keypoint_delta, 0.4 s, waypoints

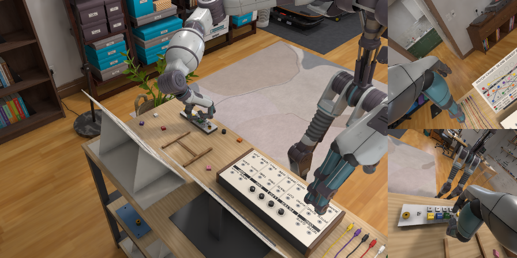R 19 885 1067, 0 100 0, 98 0 19, 7, tips 24 38 133, 26 77 136, 9 54 92. L 262 452 370, 0 100 0, 86 0 51, 119, tips 22 14 152, 30 -130 154, 6 -130 154. Base. Camera 936, -1 66 75, 100 1 0

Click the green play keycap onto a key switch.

R505500501500500490502500511t500500500i500501500m500500499 L500501500 B500500500
